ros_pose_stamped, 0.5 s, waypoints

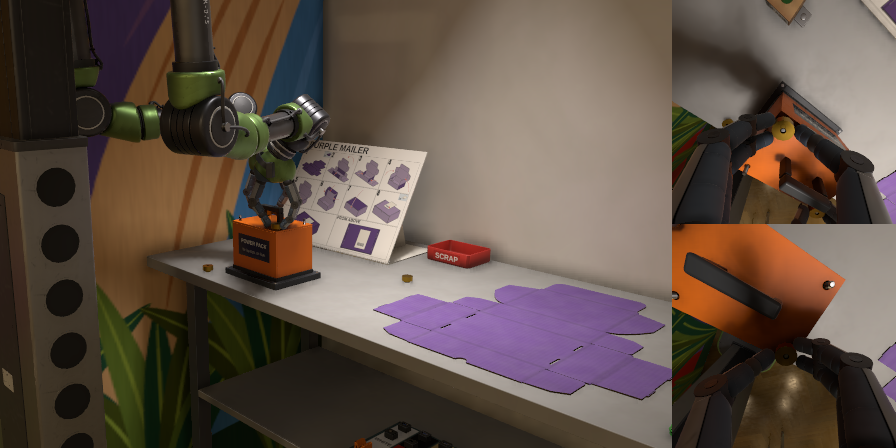R 383 -62 947, 0 0 -100, 58 -82 0, 21, tips 0 -19 144, 12 18 145, -12 20 146. L 462 63 945, -1 1 -100, 55 -84 -1, 21, tips 0 20 145, 12 -18 146, -12 -18 146. Base. Camera -584 -1236 1285, 68 70 -22, 72 -70 1
right_pose: {position: {x: 0.3829, y: -0.0618, z: 0.9467}, orientation: {x: 0.953, y: 0.303, z: 0.001, w: 0.002}}
right_gripper: {position: 0.0209}
right_thumb: {thumb_x: 0.0000, thumb_y: -0.0189, thumb_z: 0.1444}
right_index: {index_x: 0.0115, index_y: 0.0183, index_z: 0.1453}
right_middle: {middle_x: -0.0115, middle_y: 0.0200, middle_z: 0.1461}
left_pose: {position: {x: 0.4620, y: 0.0628, z: 0.9445}, orientation: {x: -0.958, y: -0.286, z: 0.002, w: 0.004}}
left_gripper: {position: 0.0209}
left_thumb: {thumb_x: 0.0000, thumb_y: 0.0197, thumb_z: 0.1449}
left_index: {index_x: 0.0115, index_y: -0.0183, index_z: 0.1462}
left_middle: {middle_x: -0.0115, middle_y: -0.0184, middle_z: 0.1457}
base: {forward: 0.0000, left: 0.0000, turn_left: 0.000}

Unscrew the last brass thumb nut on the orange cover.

right_pose: {position: {x: 0.3843, y: -0.0619, z: 0.9467}, orientation: {x: 0.977, y: -0.213, z: 0.000, w: 0.000}}
right_gripper: {position: 0.0202}
right_thumb: {thumb_x: 0.0000, thumb_y: -0.0188, thumb_z: 0.1455}
right_index: {index_x: 0.0115, index_y: 0.0182, index_z: 0.1463}
right_middle: {middle_x: -0.0115, middle_y: 0.0175, middle_z: 0.1462}
left_pose: {position: {x: 0.4611, y: 0.0613, z: 0.9454}, orientation: {x: -0.973, y: 0.230, z: 0.001, w: -0.002}}
left_gripper: {position: 0.0202}
left_thumb: {thumb_x: 0.0000, thumb_y: 0.0195, thumb_z: 0.1459}
left_index: {index_x: 0.0115, index_y: -0.0171, index_z: 0.1473}
left_middle: {middle_x: -0.0115, middle_y: -0.0180, middle_z: 0.1468}
